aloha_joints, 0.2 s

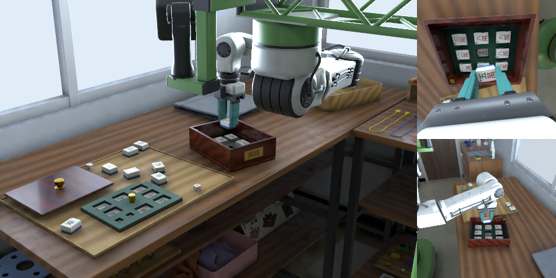R joints 88 83 -85 102 -95 96 111, 692 -264 122, 0 1 -100, -99 13 0, 39. Torso joints 312. Base. Camera -253 926 675, 60 -70 -38, -76 -65 -1
[1.537, 1.453, -1.481, 1.781, -1.663, 1.681, 1.936, 0.41, 0.312, 0.000, 0.000, 0.000]

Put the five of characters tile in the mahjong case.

[1.541, 1.441, -1.490, 1.715, -1.689, 1.674, 1.997, 0.30, 0.314, 0.000, 0.000, 0.000]
